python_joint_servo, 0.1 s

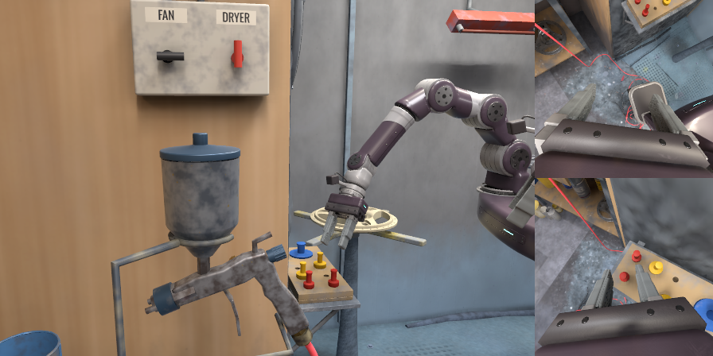R joints -17 35 28 78 72 25 79, 560 82 119, 34 51 -79, 82 -57 -1, 41. L joints 55 -18 1 145 33 51 78, 244 317 271, 39 -20 -90, -44 -90 0, 94. Torso joints 701. Base. Camera 632 1087 473, 10 -98 -19, -100 -10 0
right.servo_j([-0.297, 0.603, 0.489, 1.357, 1.255, 0.439, 1.375])
right.gripper.move(0.041)
left.servo_j([0.957, -0.317, 0.017, 2.537, 0.568, 0.897, 1.362])
left.gripper.move(0.094)
torso.move(0.701)
base.move(0.000, 0.000, 0.000)

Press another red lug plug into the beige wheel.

right.servo_j([-0.319, 0.647, 0.501, 1.308, 1.287, 0.444, 1.341])
left.servo_j([0.958, -0.319, 0.016, 2.538, 0.568, 0.899, 1.361])
